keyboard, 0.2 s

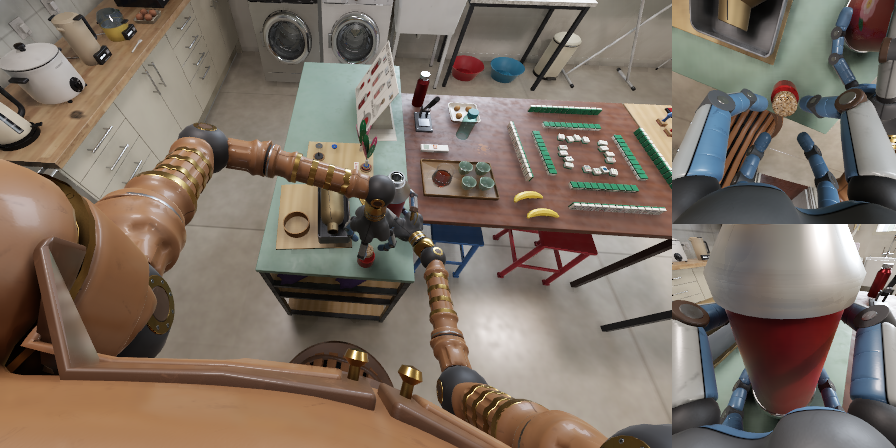R 207 893 618, -41 16 90, 69 70 20, 145, tips 0 -84 179, 78 4 179, 5 81 179, -81 -4 179. L 108 834 418, 0 100 0, 39 0 92, 67, tips 0 43 178, 44 -1 178, 0 -44 179, -44 0 179. Base. Head 16 59. Camera 982, 0 86 51, 100 0 0

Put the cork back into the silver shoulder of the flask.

R> x15 thumb 0 0 -1 L> f9 w1 x3 index -2 1 0 middle 0 3 -1 ring 2 -1 -1
